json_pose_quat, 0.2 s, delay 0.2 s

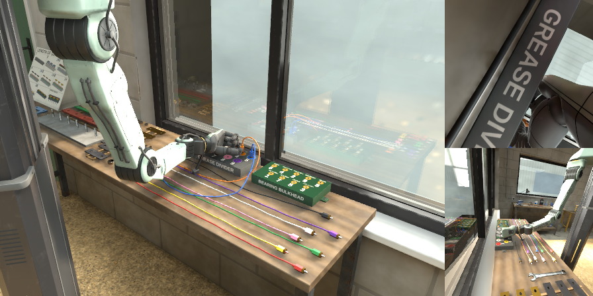R 563 477 55, 95 -22 -21, 23 97 1, 0, tips 20 42 129, 25 68 132, 8 54 76, -14 52 67. Base. Camera 182 -883 742, 19 88 -44, 98 -21 0
{"arm": {"position": [0.563, 0.477, 0.055], "rotation": [0.626, 0.092, 0.772, -0.067], "gripper": 0.000, "thumb": [0.020, 0.042, 0.129], "index": [0.025, 0.068, 0.132], "middle": [0.008, 0.054, 0.076], "ring": [-0.014, 0.052, 0.067]}, "base": [0.000, 0.000, 0.000]}

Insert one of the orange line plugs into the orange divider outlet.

{"arm": {"position": [0.563, 0.474, 0.043], "rotation": [0.625, 0.091, 0.772, -0.069], "thumb": [0.027, 0.073, 0.109], "index": [0.032, 0.037, 0.106]}}
